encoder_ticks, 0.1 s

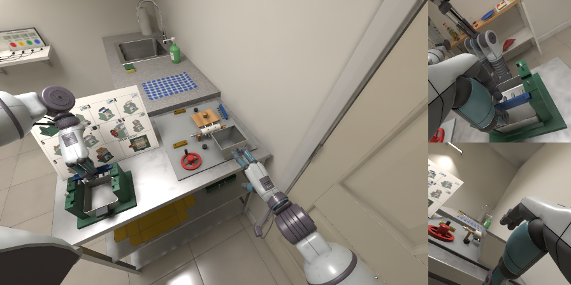R joints -4 35 -28 131 -7 -16 32, 480 -28 981, 63 44 -64, 53 36 77, 119, tips 21 -13 152, 30 129 154, 6 129 155. L joints 50 85 -60 105 118 -96 -120, 365 502 1010, -6 -5 -100, 73 68 -8, 11, tips 22 -35 153, 23 -80 154, 9 -54 86. Torso joints 568. Base. Camera 105 13 1546, 66 11 -75, 16 -99 0
2005,2451,1724,3536,1970,1862,2407,119,21,-13,152,30,129,154,6,129,155,2618,3019,1368,3245,3394,957,680,11,22,-35,153,23,-80,154,9,-54,86,568,0,0,2048

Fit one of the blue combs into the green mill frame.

2005,2452,1725,3536,1970,1862,2407,119,21,-13,152,30,129,154,6,129,155,2618,3019,1369,3245,3394,957,681,11,22,-36,153,23,-81,155,9,-54,91,568,0,0,2048
